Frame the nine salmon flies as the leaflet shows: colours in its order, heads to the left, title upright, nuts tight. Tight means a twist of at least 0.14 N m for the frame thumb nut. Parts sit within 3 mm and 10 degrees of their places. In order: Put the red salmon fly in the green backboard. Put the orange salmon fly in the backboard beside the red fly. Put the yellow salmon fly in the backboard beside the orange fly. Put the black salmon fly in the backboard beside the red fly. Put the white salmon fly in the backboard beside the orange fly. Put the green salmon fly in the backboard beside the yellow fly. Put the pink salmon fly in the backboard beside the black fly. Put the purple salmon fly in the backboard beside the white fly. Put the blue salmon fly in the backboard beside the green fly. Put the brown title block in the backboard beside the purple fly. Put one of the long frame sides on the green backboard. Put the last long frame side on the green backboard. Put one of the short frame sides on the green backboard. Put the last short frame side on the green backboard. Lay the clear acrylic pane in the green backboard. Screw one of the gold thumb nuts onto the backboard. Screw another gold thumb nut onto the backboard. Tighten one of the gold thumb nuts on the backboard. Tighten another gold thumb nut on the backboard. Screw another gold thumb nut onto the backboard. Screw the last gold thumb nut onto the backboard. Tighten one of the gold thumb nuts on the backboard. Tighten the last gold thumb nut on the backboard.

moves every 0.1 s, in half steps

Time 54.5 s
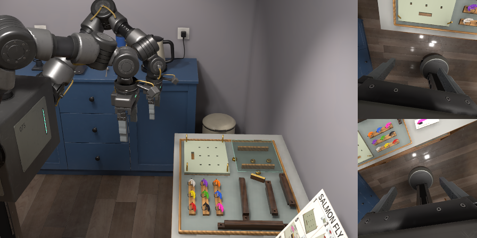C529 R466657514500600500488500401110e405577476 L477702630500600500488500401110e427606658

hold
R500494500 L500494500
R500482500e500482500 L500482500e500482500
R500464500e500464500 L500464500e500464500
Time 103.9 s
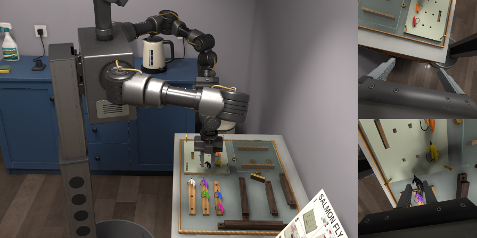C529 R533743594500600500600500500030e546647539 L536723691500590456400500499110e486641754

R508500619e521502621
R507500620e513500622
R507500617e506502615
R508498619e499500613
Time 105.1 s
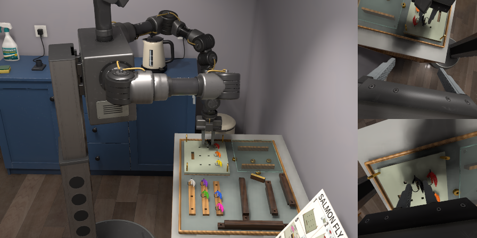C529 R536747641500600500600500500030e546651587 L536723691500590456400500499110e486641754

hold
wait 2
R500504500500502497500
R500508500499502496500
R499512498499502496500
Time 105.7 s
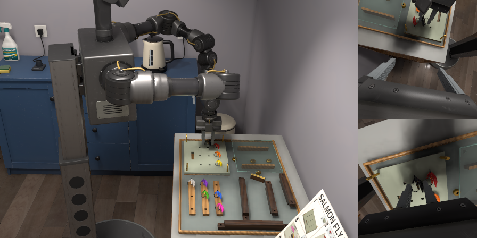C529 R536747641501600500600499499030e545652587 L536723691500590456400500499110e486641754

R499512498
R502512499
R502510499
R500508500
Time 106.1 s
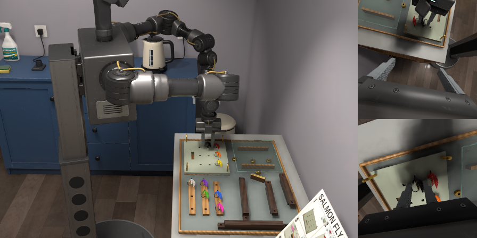C529 R536750641502600500600498499030e545653588 L536723691500590456400500499110e486641754

hold
hold
R500500500500500500510
R500500500500500500507
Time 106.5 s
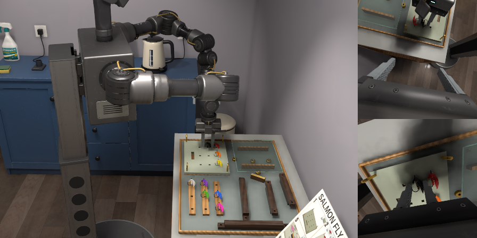C529 R536750641502600500600498499030e545654588 L536723691500590456400500499110e486641754

hold
hold
hold
R500490500
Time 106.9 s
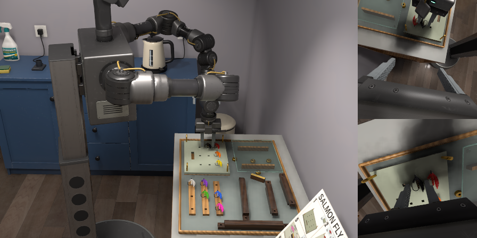C529 R536750641502600500600498499037e545654588 L536723691500590456400500499110e486641754

R499476498
R498456494
R496444485
R490452469
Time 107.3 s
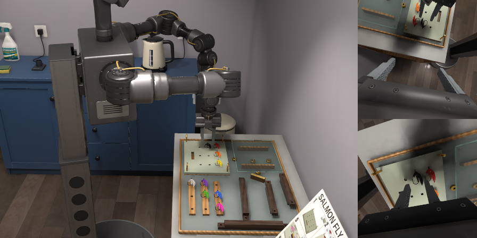C529 R536742639503600500600497499037e546649586 L536723691500590456400500499110e486641754

R486470452e510460465
R479488431e510460453 Le501498502
R476494416e511470439 Le500500500
R469500401500500503500e511492417
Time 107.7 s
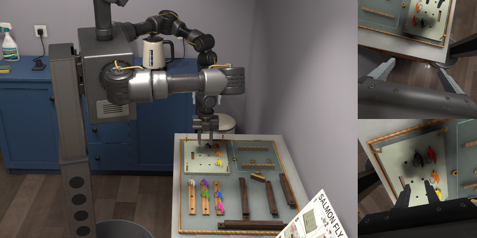C529 R532739628503600500600497499037e548642577 L536723691500590456400500499110e486641754

R467500392e508500407
R465500386e504500405
R463500382
R463498385500500503500
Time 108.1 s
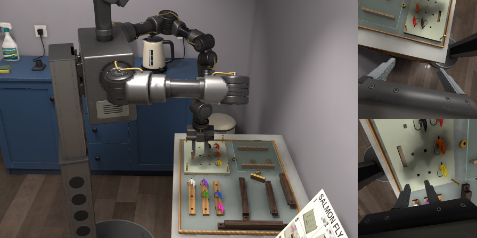C529 R525739603502600500600498499037e549642558 L536723691500590456400500499110e486641754

R465500386
R467502392
R469504401
R475514417498500501500
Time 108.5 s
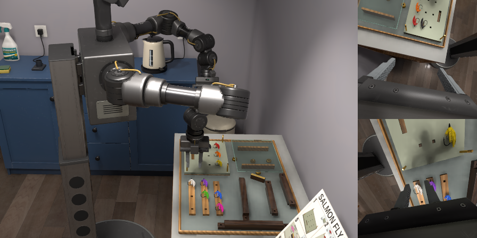C529 R519739583501600501600499499037e546644537 L536723691500590456400500499110e486641754

R479526434
R486532455
R492526472
R497516487
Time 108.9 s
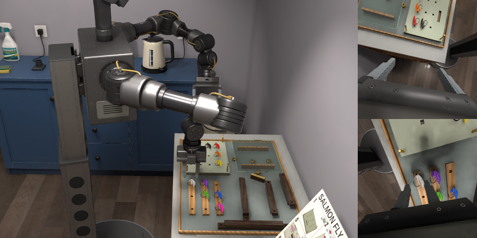C529 R516744575500600500600500499037e542649527 L536723691500590456400500499110e486641754

hold
hold
R500500500
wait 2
R502516499500498500500
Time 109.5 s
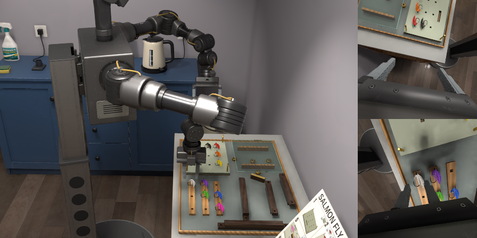C529 R516745574500600500600500499037e542650526 L536723691500590456400500499110e486641754

R506532498
R506538498501498502500
R503532497
R500520500
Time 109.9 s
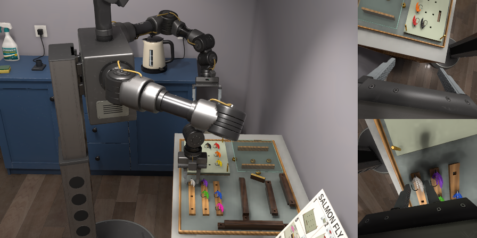C529 R517751574500600500600500500037e540655524 L536723691500590456400500499110e486641754

hold
hold
R498498501499500498496
hold
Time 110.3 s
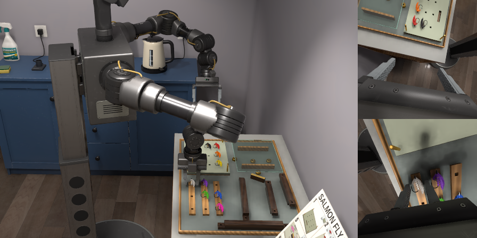C529 R517753574500600500600500500033e540656524 L536723691500590456400500499110e486641754

R500500500500500500496
hold
R500500500500500500496
R499500498
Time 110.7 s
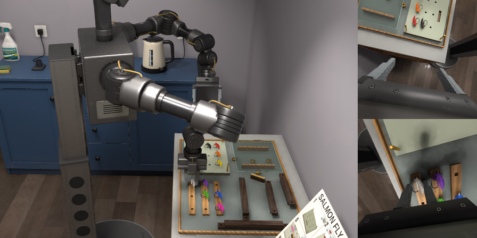C529 R517753574500600500600500500030e540656524 L536723691500590456400500499110e486641754

R499498498
R500490500
R501478502
R502466506
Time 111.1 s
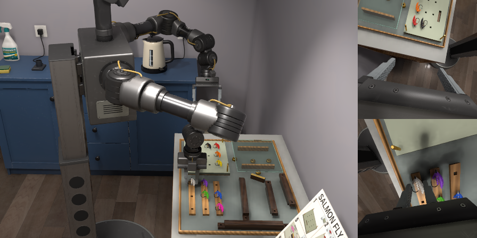C529 R517751574500600500600500500030e541654525 L536723691500590456400500499110e486641754

R504462515
R510472528
R516486544
R525496560
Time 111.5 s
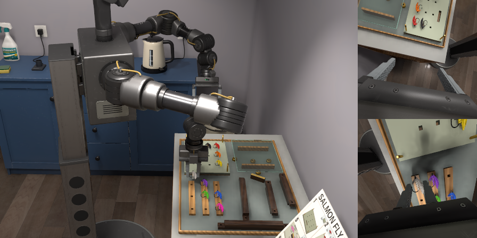C529 R519745579500600500600500500030e543650530 L536723691500590456400500499110e486641754

R530500576
R536500590
R540500600
R542500606e517492592
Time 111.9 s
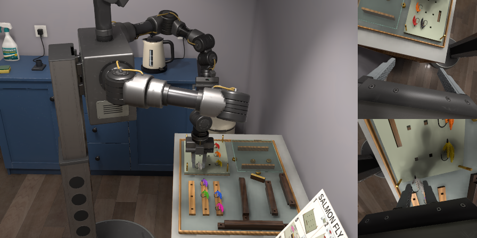C529 R525745595500600500600500500030e547650546 L536723691500590456400500499110e486641754

R542500606e512492595
R540498600
R533500590
R526504572
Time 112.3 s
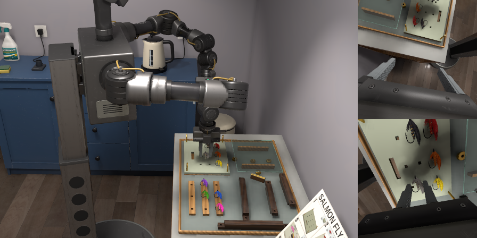C529 R533745615500600500600500500030e549649563 L536723691500590456400500499110e486641754

R521510556
R515510537
R511508522
R505504512
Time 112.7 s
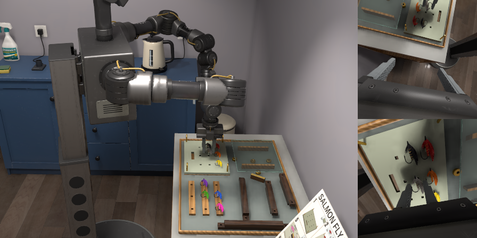C529 R536747623500600500600500500030e548650571 L536723691500590456400500499110e486641754

hold
hold
hold
hold
R500504500500500503500
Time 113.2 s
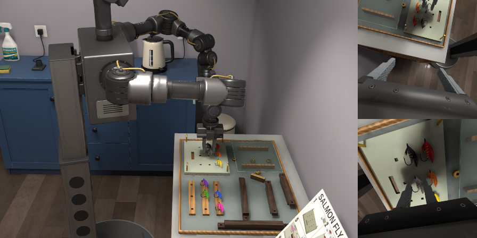C529 R536747624500600500600500500030e548651571 L536723691500590456400500499110e486641754

R500510500
R500514500
R499514498
R500510500
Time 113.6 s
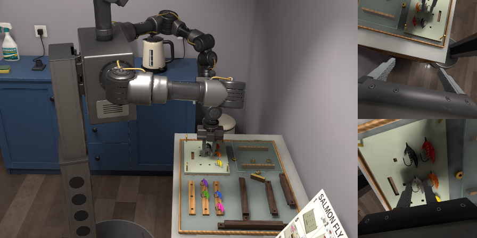C529 R536750624499600500600501500030e548652571 L536723691500590456400500499110e486641754

R500504500
hold
hold
R500500500500500500510
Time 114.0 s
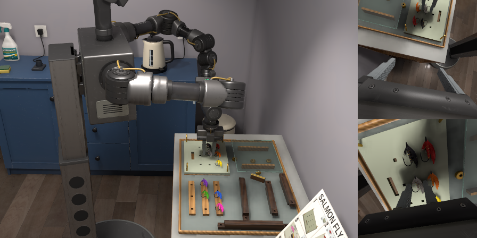C529 R536750624499600500600501500030e548653571 L536723691500590456400500499110e486641754

R500500500500500500507
hold
hold
R502498499
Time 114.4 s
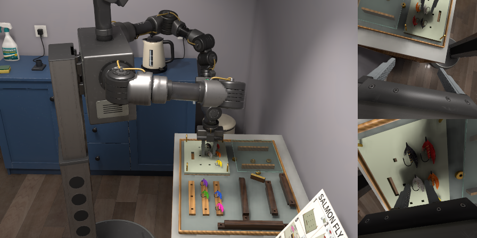C529 R536750624499600500600501500036e548653571 L536723691500590456400500499110e486641754

R502490499
R499478498
R498468494
R497464484
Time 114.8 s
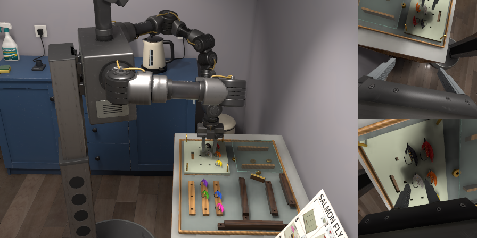C529 R536746623499600500600501500037e548650571 L536723691500590456400500499110e486641754

R496476467e504474473
R496488451e502484456
R492498431e501494436
R490498414e499494418
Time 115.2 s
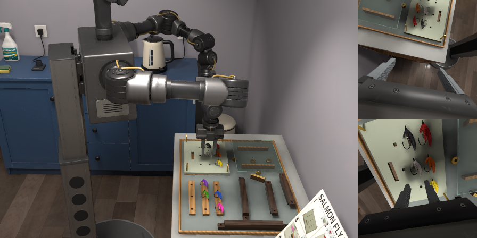C529 R535743613499600500600501500037e549647562 L536723691500590456400500499110e486640754

R486502397
R486498387
R486500384
R486500381
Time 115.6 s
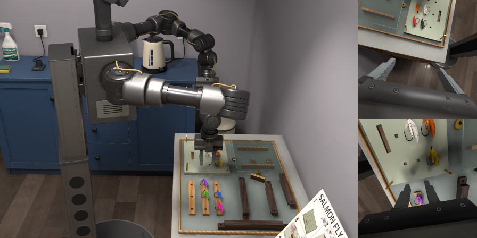C529 R533743591499600500600501500037e547646541 L536723691500590456400500499110e486641754

R485500379500502500500
R485500382
R487500391e447492388
R490502401
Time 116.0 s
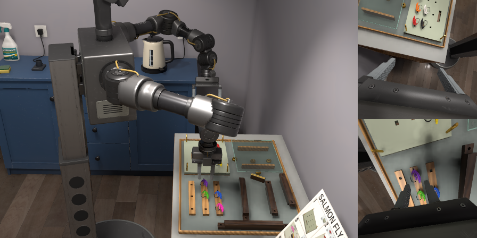C529 R530743568499600501600501499037e538646517 L536723691500590456400500499110e486641754

R490506420
R491510437
R494510455
R497508471
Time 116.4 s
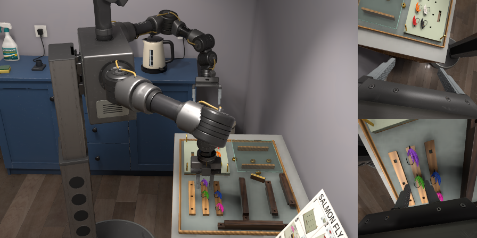C529 R529745557499600500600501499037e529646504 L536723691500590456400500499110e486641754

hold
hold
hold
hold
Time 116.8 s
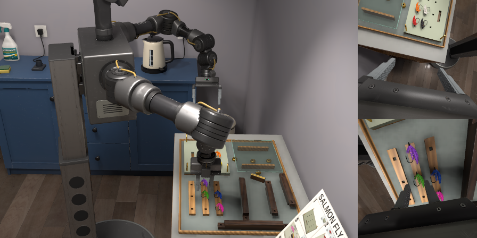C529 R528745556499600500600501499037e528647502 L536723691500590456400500499110e486640754

hold
R504516499499500498500
R507532499
R507540499
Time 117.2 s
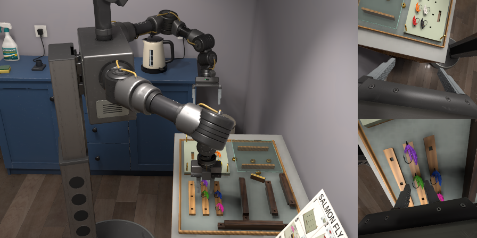C529 R529749556500600500600500499037e528649503 L536723691500590456400500499110e486640754

R503532500 L500500500
R499518498
hold
R500500500
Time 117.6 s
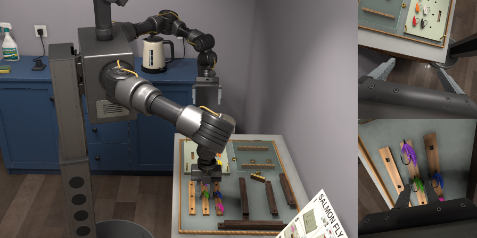C529 R529752556500600500600500499037e528651504 L536723691500590456400500499110e486640754

R500500500502498499496
hold
R500500500500500500500
R500500500500500500496
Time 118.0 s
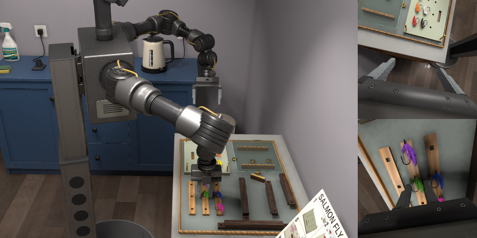C529 R530752556500600500600500500033e528651503 L536723691500590456400500499110e486640754

hold
R500500500500500500496
hold
R500500500500500500496
R500498500
R500488500
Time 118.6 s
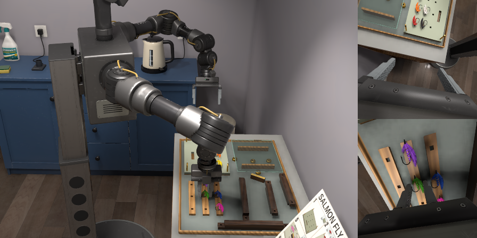C529 R530752556500600500600500500030e528651503 L536723691500590456400500499110e486640754

R498476501
R500462506
R502454514
R503462526e520472527
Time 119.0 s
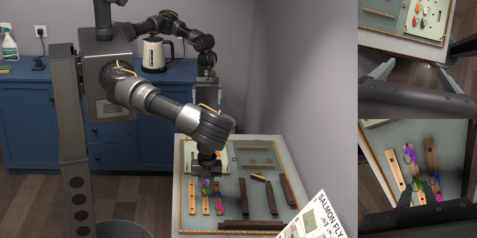C529 R530747556500600500600500500030e528648503 L536723691500590456400500499110e486640754

R506478542
R509492560
R513496578
R513500593
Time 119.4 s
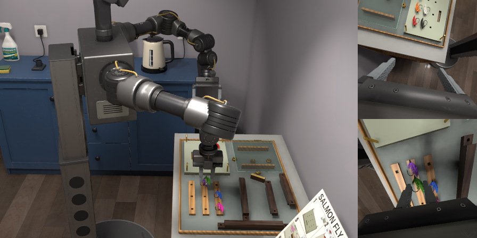C529 R531743567500600500600500500030e536646514 L536723691500590456400500499110e486641754

R514500603
R513500609
R515500608e538500614
R515500602500502500500e530498611
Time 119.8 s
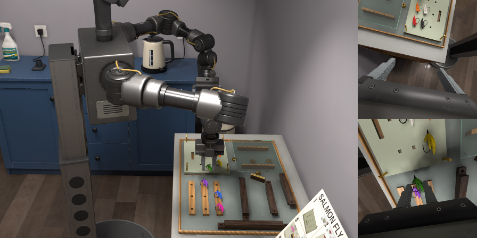C529 R534743588500600500600500500030e545647536 L536723691500590456400500499110e486641754

R515502589
R509510573
R506518557
R507518539
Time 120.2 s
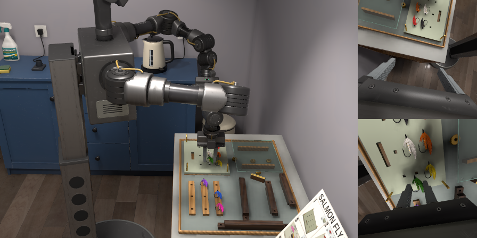C529 R536745604500600499600500499030e548648551 L536723691500590456400500499110e486641754

R505516525
R502510512
hold
hold
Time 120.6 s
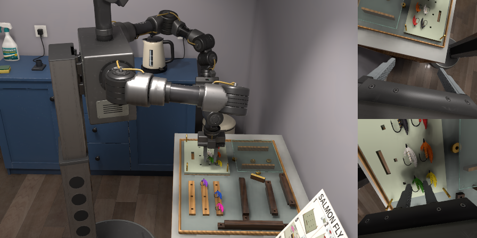C529 R537747607500600500600500499030e549650555 L536723691500590456400500499110e486641754

hold
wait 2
R499504498499502498500
R499510498497504497500
R499516498
